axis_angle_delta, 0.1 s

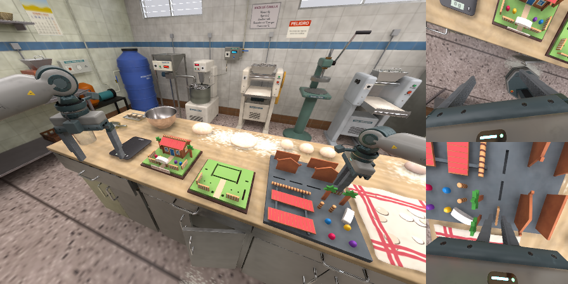R 497 -602 70, 0 0 -100, 89 -45 0, 24. L 575 364 252, 0 0 -100, 0 -100 0, 128. Base. Camera 143 -9 595, 81 -7 -58, -9 -100 0

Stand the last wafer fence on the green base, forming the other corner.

right position: 0.0 -0.1 -1.2
left position: 0.0 0.0 0.0; rotation: -0.58 -0.80 0.11 0.1
base: 0.0 0.0 0.0
